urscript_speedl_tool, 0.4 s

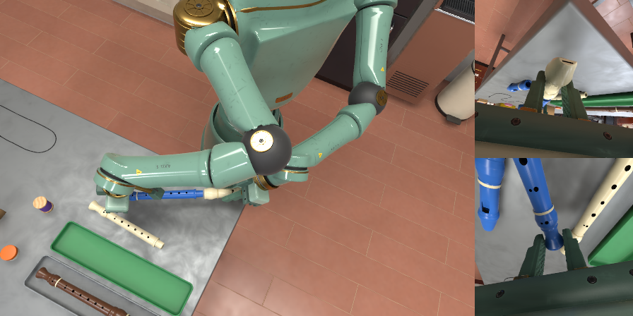R -232 790 270, -25 96 11, 6 13 -99, 25. L 43 792 289, -64 77 -4, 7 0 -100, 23. Camera 852, 8 89 44, 100 -9 0

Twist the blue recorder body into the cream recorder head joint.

speedl(in_tool([0.014, 0.001, -0.004, 0.00, 0.00, 0.00]), a=5) # right
rq_move(255) # right
speedl(in_tool([0.000, 0.000, 0.000, 0.00, 0.00, 0.00]), a=5) # left
rq_move(255) # left
